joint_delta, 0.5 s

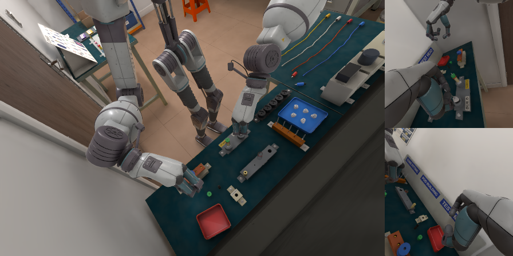R joints -6 13 46 123 57 -72 -43, 439 -529 965, 40 -4 -92, 90 23 38, 14, tips 24 34 133, 26 82 135, 8 54 93. L joints 84 15 -114 106 42 -30 38, 450 -238 876, 3 -10 -99, -20 97 -10, 0, tips 24 -48 133, 28 -68 135, 9 -54 84. Torso joints 568. Camera 612 -537 1470, -47 29 -83, 78 58 -24

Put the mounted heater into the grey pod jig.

R500500500500500500500501t500499500i500501500m500500501 L491499500493493502498500t500498499i501502499m500500500
